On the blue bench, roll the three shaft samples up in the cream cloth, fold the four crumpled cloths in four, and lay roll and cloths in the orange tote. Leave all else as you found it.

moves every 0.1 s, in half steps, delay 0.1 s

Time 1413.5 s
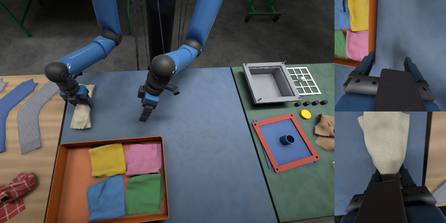C567 R409675328501599490400500490050e441636404 L482647311466591476500525597089e538631386

L438528540508500514500
L438530540508500514500
L440530539509500512503
L438530540509500512500
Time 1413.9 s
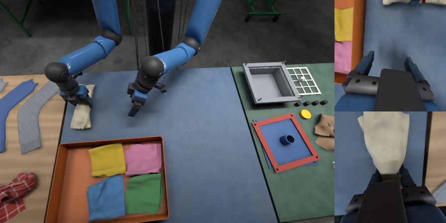C567 R409675328501599490400500490050e441636404 L467655321457589483497518598092e536632391

L438528540509500512500
L438528540510500513500
L440528539508500514500
L449524533506500510500
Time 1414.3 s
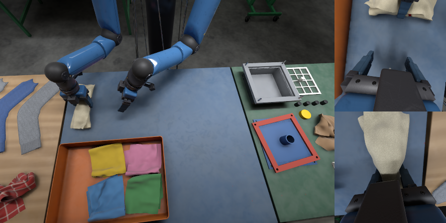C567 R409675328501599490400500490050e441636404 L455660329450586488496511599092e535633392

L461520526506500509500
L471514520505500507500
L481508512
L491502506501500502500
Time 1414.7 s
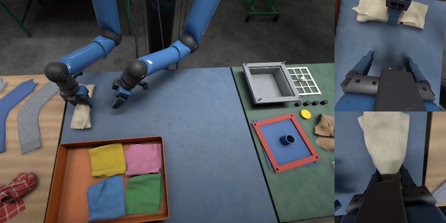C567 R409675328501599490400500490050e441636404 L447664334445583491495507600092e534633394

hold
hold
hold
L500500500
hold
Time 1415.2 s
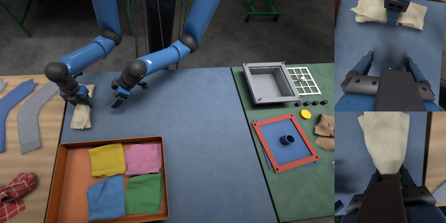C567 R409675328501599490400500490050e441636404 L446665334445583491495507600092e534633394

hold
hold
hold
R500500500500500500497
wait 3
R500500500500500500497
R500500500500500500497
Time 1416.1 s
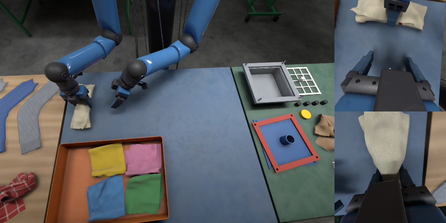C567 R409675328501599490400500490046e441636404 L446665334445583491495507600092e534633394

hold
R500500500500500500497
hold
R501500502500500500497
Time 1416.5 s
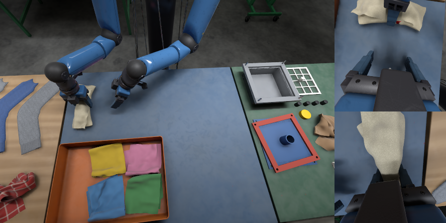C567 R409675328501599489400500490044e441636404 L446665334445583491495507600092e534633394

hold
hold
hold
R499500498
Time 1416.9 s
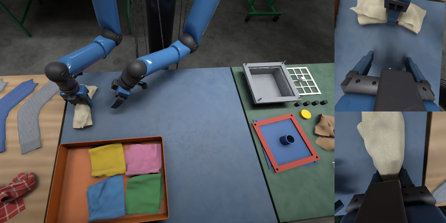C567 R409675328501599489400500490045e441636405 L446665334445583491495507600092e534633394

hold
hold
hold
hold
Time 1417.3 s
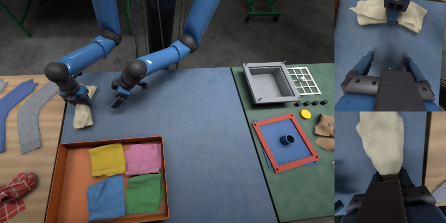C567 R409675328501599489400500490044e441636404 L446665334445583491495507600092e534633394

hold
hold
hold
hold
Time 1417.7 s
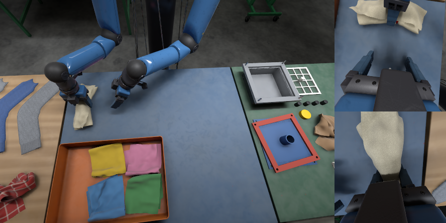C567 R409675328501599489400500490044e441636404 L446665334445583491495507600092e534633394

hold
hold
hold
hold
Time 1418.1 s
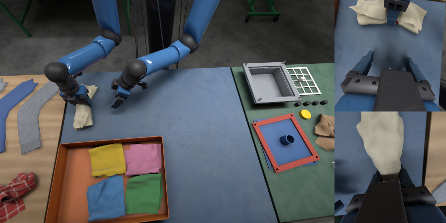C567 R409675328501599489400500490045e441636404 L446665334445583491495507600092e534633394

hold
hold
hold
hold
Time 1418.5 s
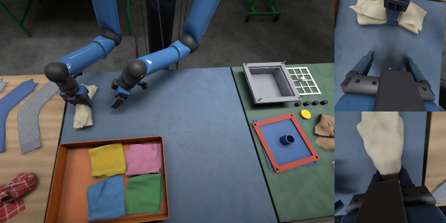C567 R409675328501599489400500490044e441636404 L446665334445583491495507600092e534633394

hold
hold
hold
hold
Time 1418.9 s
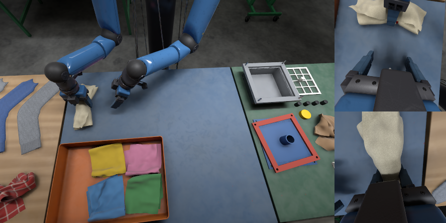C567 R409675328501599490400500490044e441636404 L446665334445583491495507600092e534633394

hold
hold
hold
hold
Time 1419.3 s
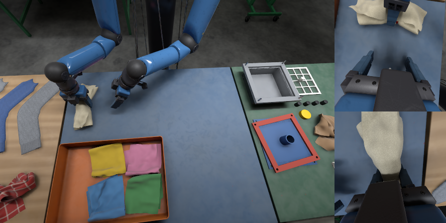C567 R409675328501599490400500490045e441636404 L446665334445583491495507600092e534633394

hold
hold
hold
hold
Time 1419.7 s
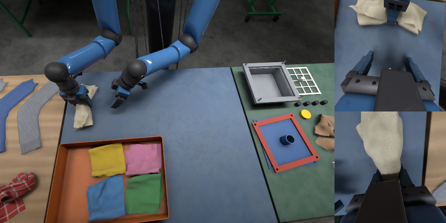C567 R409675328501599489400500490045e441636404 L446665334445583491495507600092e534633394

hold
hold
hold
hold
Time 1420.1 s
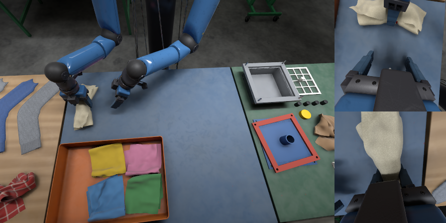C567 R409675328501599490400500490045e441636404 L446665334445583491495507600092e534633394

hold
hold
hold
hold
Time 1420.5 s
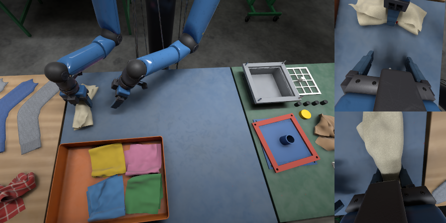C567 R409675328501599490400500490044e441636404 L446665334445583491495507600092e534633394

hold
hold
R500500500
R500496500
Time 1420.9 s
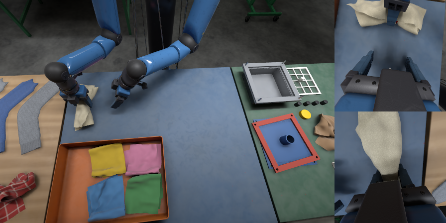C567 R409675328501599489400500490045e441636404 L446665334445583491495507600092e534633394

R500494500
R500492500
R500490500
R500488500
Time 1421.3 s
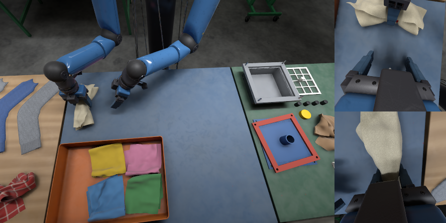C567 R409674328501599490400500490044e441636404 L446665334445583491495507600092e534633394

R500488500
R500490500
R500492500
hold
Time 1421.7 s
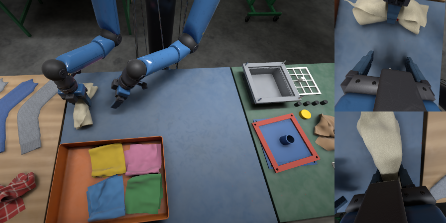C567 R409672328501599490400500490044e441636404 L446665334445583491495507600092e534633394

hold
R500498500
hold
hold
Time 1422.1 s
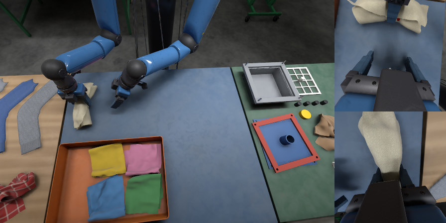C567 R409671328501599490400500490044e440636403 L446665334445583491495507600092e534633394

hold
hold
hold
hold
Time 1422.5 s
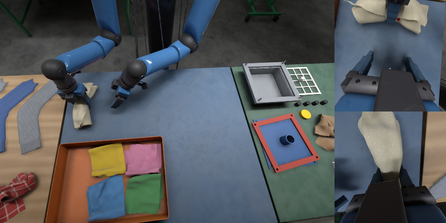C567 R409671328501599489400500490044e440636403 L446665334445583491495507600092e534633394

hold
hold
hold
hold
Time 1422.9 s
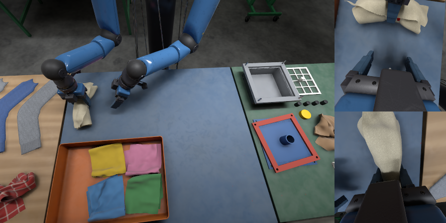C567 R409671328501599490400500490044e440636403 L446665334445583491495507600092e534633394

hold
R500494500 L500496500
R500484500e500484500 L500484500e500486500
R500472500e500470500 L500470500e501470502
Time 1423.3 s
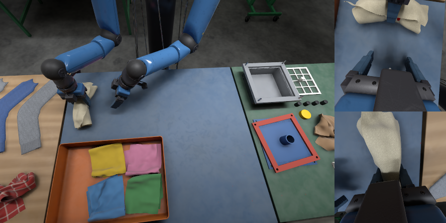C567 R409671328501599489400500490044e440636403 L446664334445583491495507600092e534633394

R501468502e501466502 L500468500e501466502
R501476502e501476502 L501478502e501476502
hold
hold
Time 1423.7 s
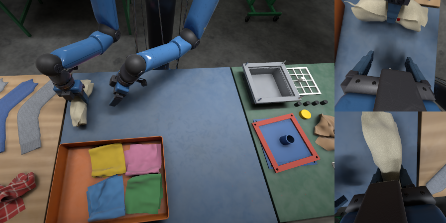C567 R409665328501599489400500490044e440630403 L446658334445583491495507600092e534627394

hold
hold
R500496500500500500497
R501498502500500500497
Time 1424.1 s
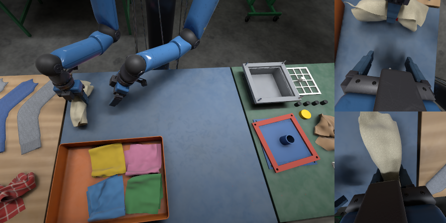C567 R409665328501599490400500490044e440630403 L446658334445583491495507600092e534627394

hold
hold
hold
R502498499
